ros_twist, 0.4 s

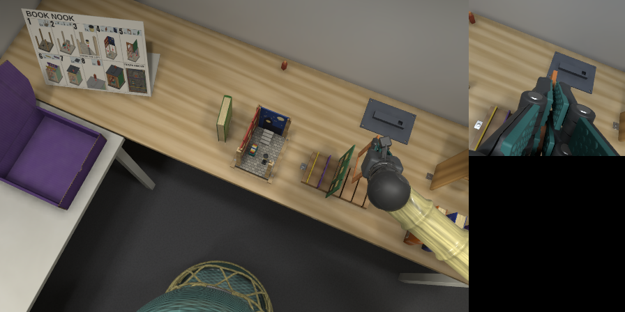R 655 -307 370, 68 -4 -73, -5 -100 0, 3. Base. Camera 251 -23 1332, 28 8 -96, 27 -96 0

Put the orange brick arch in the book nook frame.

twist: {linear: {x: -0.025, y: 0.178, z: 0.037}, angular: {x: -0.01, y: -0.02, z: 0.82}}
gripper: {position: 0.000}
cmd_vel: {linear: {x: 0.000, y: 0.000}, angular: {z: 0.000}}
